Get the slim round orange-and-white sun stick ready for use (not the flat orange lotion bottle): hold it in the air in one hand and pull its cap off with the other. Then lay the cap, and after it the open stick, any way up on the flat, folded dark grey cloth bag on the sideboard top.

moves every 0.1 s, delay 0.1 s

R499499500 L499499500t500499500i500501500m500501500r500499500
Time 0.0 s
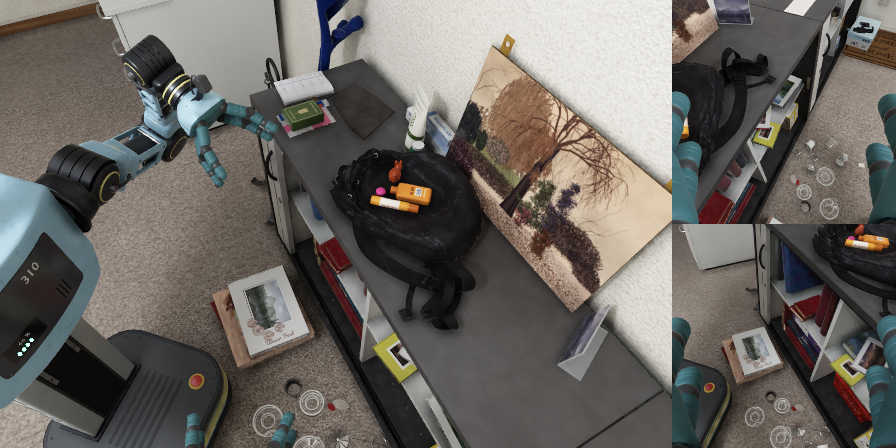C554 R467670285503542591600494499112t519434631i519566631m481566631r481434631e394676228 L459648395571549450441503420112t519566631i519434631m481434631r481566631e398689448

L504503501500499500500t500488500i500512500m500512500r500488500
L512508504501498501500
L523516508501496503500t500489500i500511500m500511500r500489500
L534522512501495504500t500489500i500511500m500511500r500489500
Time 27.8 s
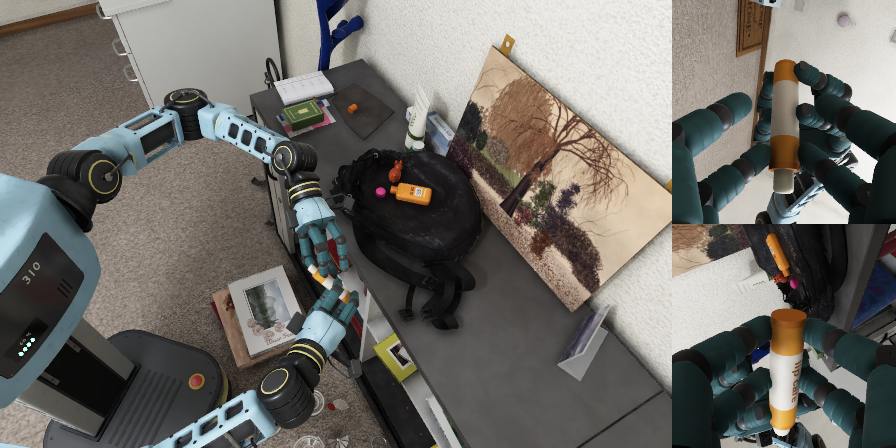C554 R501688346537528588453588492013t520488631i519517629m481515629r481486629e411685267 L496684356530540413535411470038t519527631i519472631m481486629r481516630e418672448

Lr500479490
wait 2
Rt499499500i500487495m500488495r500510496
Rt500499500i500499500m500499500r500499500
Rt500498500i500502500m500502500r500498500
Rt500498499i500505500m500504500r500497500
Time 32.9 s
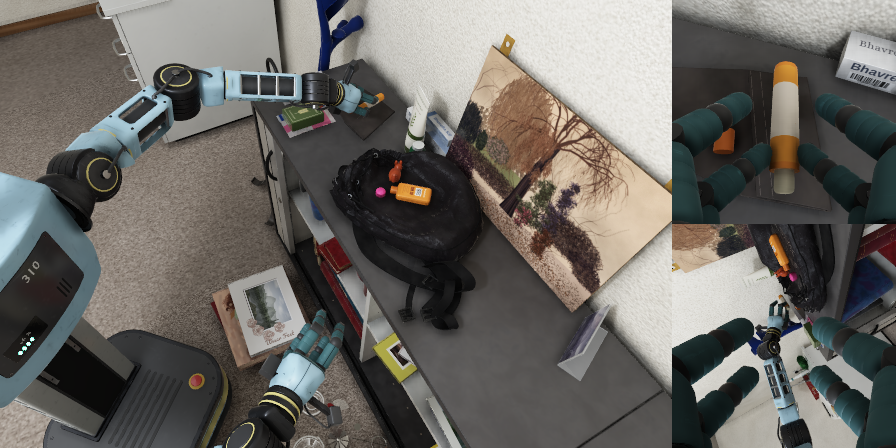C554 R493681326537528588453588492035t518474631i519525631m481526631r481475631e404688250 L519709502558560555570498429038t519527631i519472631m481486629r481516630e415661451

L499525503
L499520501
L498515500
hold
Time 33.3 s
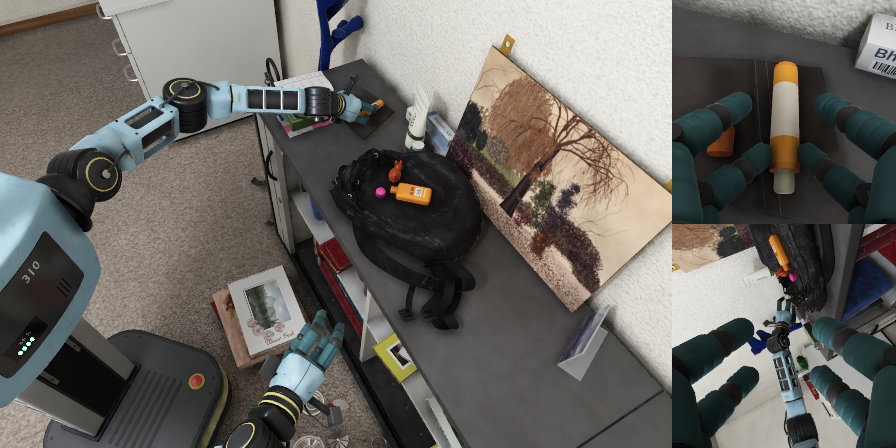C554 R493681326537528588453588492035t518474631i519525631m481526631r481475631e404688250 L520719504557559558571500430038t519527631i519472631m481486629r481516630e418668449

hold
hold
hold
hold
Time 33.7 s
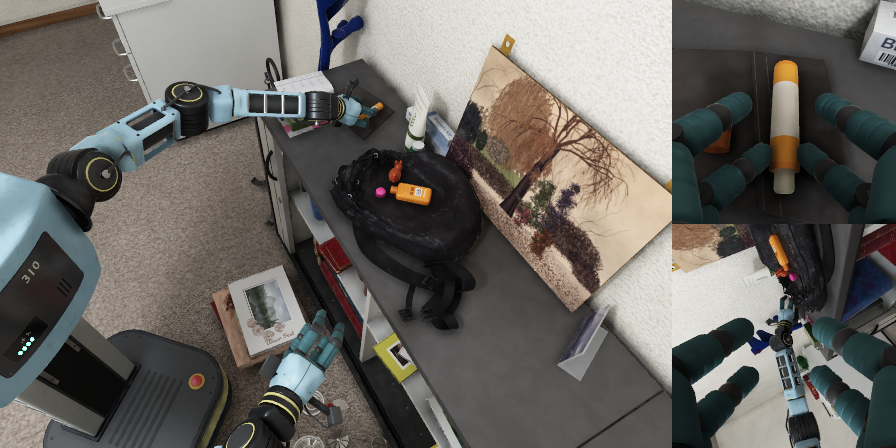C554 R493681326537528588453588492035t518474631i519525631m481526631r481475631e404688250 L520720504557558558571500430038t519527631i519472631m481486629r481516630e418669448

hold
hold
L498498498
hold
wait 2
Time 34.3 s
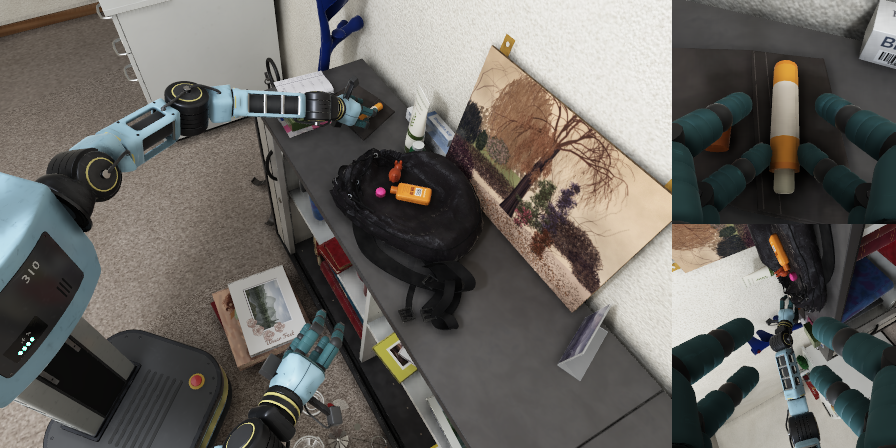C554 R493681326537528588453588492035t518474631i519525631m481526631r481475631e404688250 L520720504557558558571500430038t519527631i519472631m481486629r481516630e418669449

Lm500517492r500483492
Lm500507498r500493498
Lt500501500i500499500m500499500r500501500
Lt500503500i500497500m500497500r500503500
Lt500504500i500496500m500496500r500504500
Lt500501500i500498500
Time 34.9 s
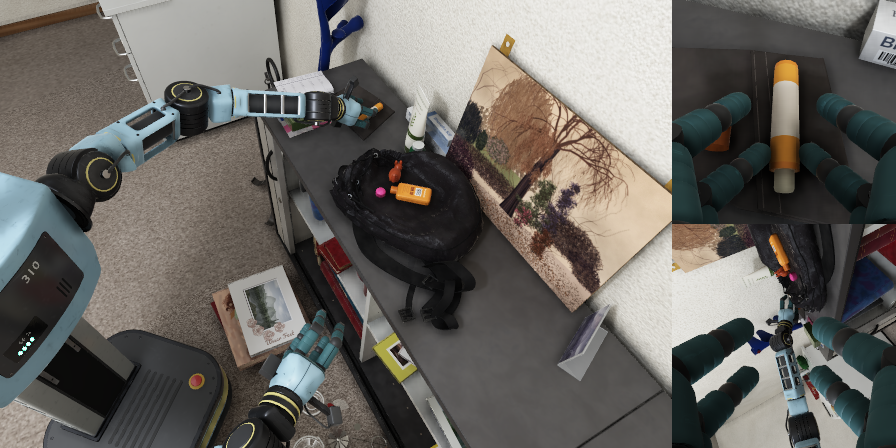C554 R493681326537528588453588492035t518474631i519525631m481526631r481475631e404688250 L520720504557558558571500430042t519529631i519471631m481483629r481519630e418668449

Lm500491501r500508501
Li500501500m500491501r500508501
L499497499m500492501r500507501
L498491499m500494501r500505500
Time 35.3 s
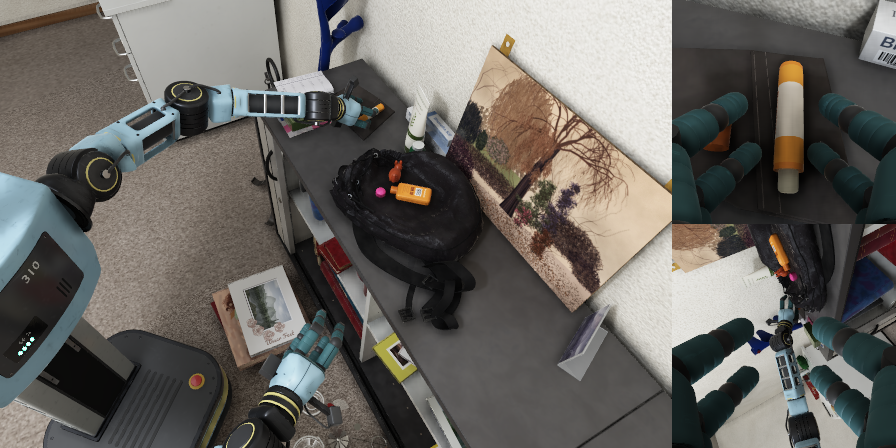C554 R493681326537528588453588492035t518474631i519525631m481526631r481475631e404688250 L520720504557558558571500430043t519529631i519470631m481475630r481525631e418668449

L496482497t500501500r500503500
L493472495
L491463492
L486457487
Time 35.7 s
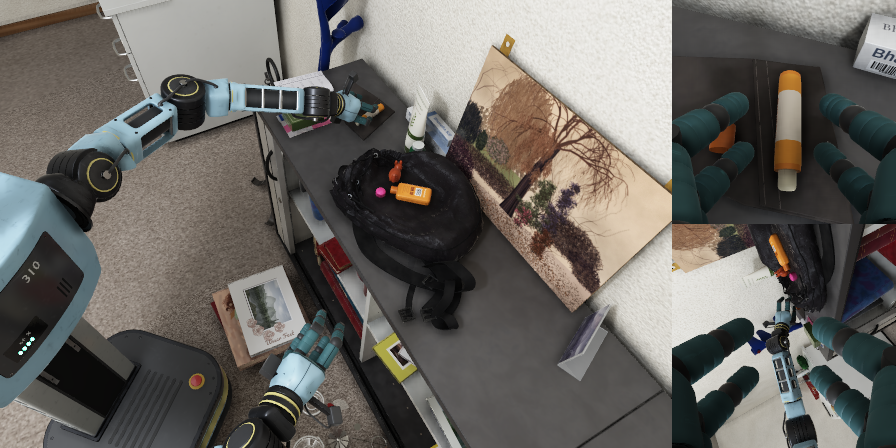C554 R493682326537528588453588492035t518474631i519525631m481526631r481475631e404688250 L519715503557558558571500430043t519529631i519470631m481471631r481529631e416665450

L482454482
L478456479
L477461478
L479469481
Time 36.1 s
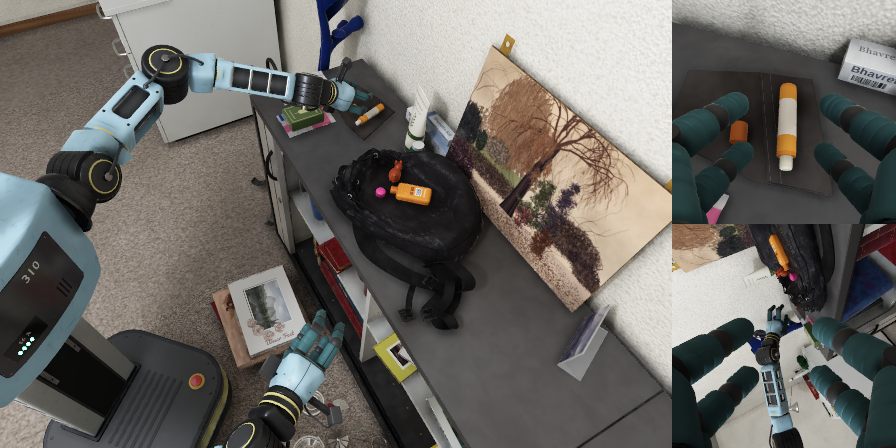C554 R493681326537528588453588492035t518474631i519525631m481526631r481475631e404688250 L513700497557558558571500430043t519530631i519470631m481471631r481529631e409645453

L483476485
L488484490
hold
hold
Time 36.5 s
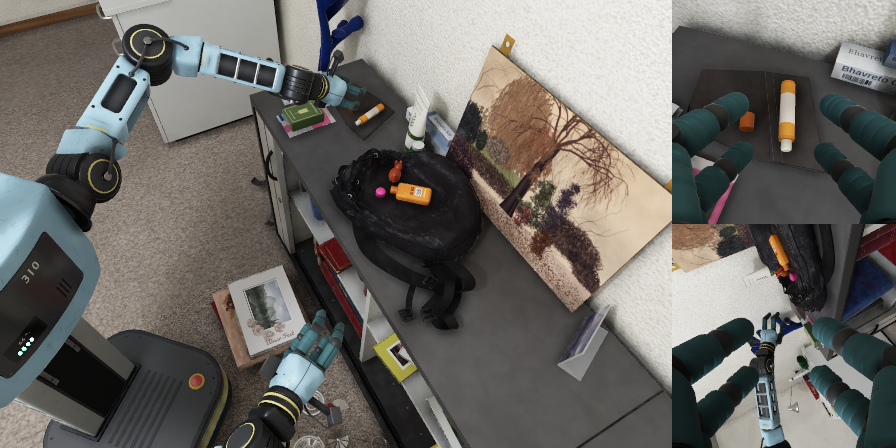C554 R493681326537528588453588492035t518474631i519525631m481526631r481475631e404688250 L509694494557558558571500430043t519530631i519470631m481471631r481529631e406638452

hold
hold
hold
hold
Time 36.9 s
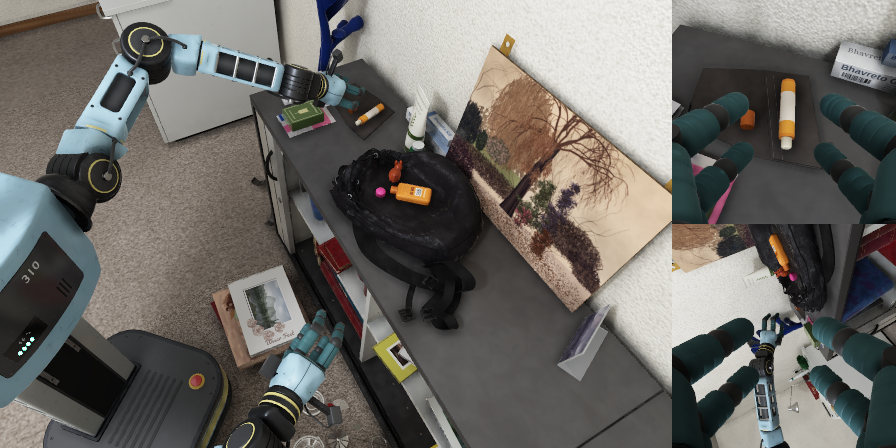C554 R493681326537528588453588492035t518474631i519525631m481526631r481475631e404688250 L509694493557559558571500430043t519530631i519470631m481471631r481529631e405637452

hold
hold
hold
hold
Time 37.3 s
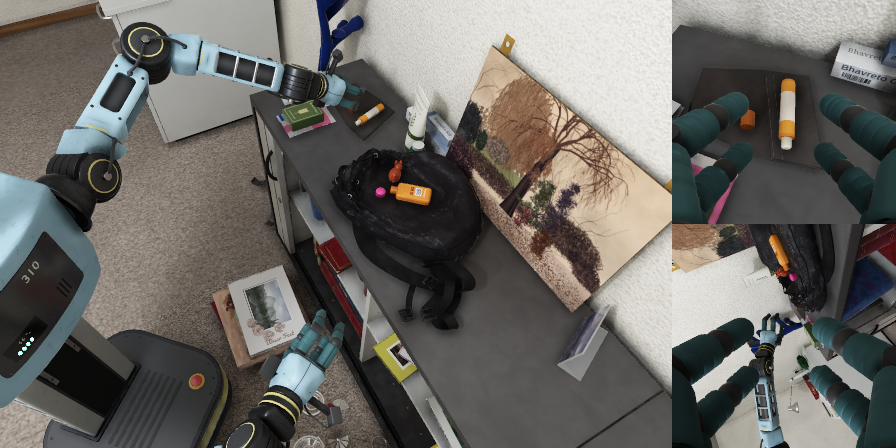C554 R493681326537528588453588492035t518474631i519525631m481526631r481475631e404688250 L509694493557559558571500430043t519530631i519470631m481471631r481529631e405637452

done
